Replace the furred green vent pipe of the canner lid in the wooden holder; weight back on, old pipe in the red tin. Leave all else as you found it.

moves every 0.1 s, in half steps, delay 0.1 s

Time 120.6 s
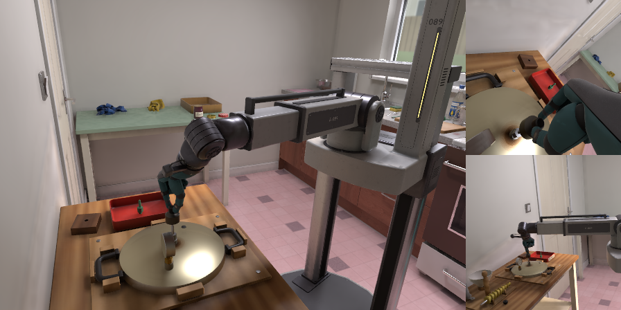C520 R467599422501600500428501569000t516533621i516561622m507532570r493529564l483531556e507549422

hold
hold
R498504499
R498508499
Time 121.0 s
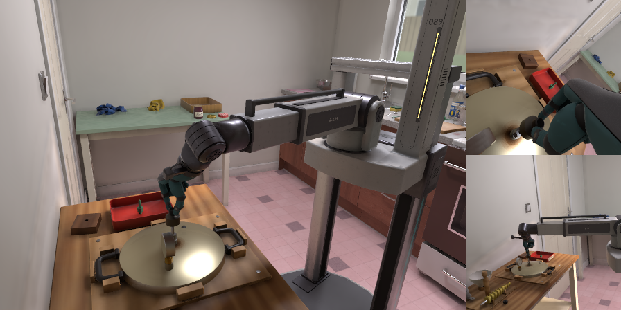C520 R467600422501600500428500569000t516533621i516561622m507532570r493529564l483531556e507550422

R498510499
R498512499
R498512499
R499512502
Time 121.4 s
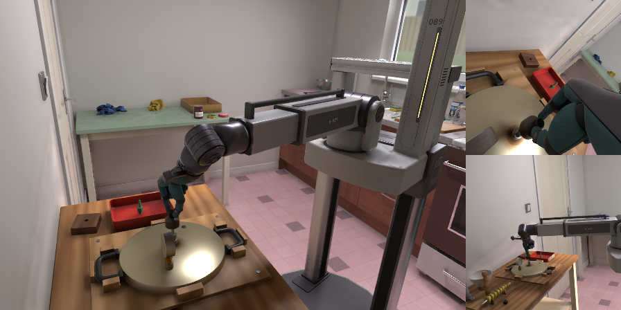C520 R466602422501600500428500569000t516533621i516561622m507532570r493529564l483531556e507552422

R499514502
R500514500
R500512500
R500512500
